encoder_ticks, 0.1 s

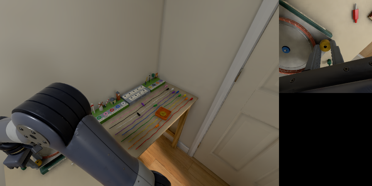R joints -33 37 76 0 66 159, 474 271 867, 0 1 -100, -81 59 0, 24. Torso joints 390. Base. Camera 5 97 1428, 59 -52 -62, -66 -75 0
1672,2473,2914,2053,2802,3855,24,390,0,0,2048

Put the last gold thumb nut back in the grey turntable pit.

1673,2473,2913,2052,2804,3855,34,390,0,0,2048
